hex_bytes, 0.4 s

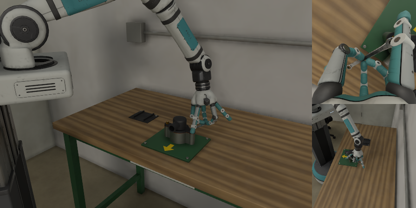R 205 477 960, 12 98 -18, -53 21 82, 8, tips 0 -12 132, 103 -33 138, 7 10 132, -7 10 132, -102 -33 138. Base. Camera 546, 0 37 93, 100 1 0

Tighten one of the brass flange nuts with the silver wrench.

81B8087FF7F47FC7D7FFF800800800800800800800800800800800800800800800800800800
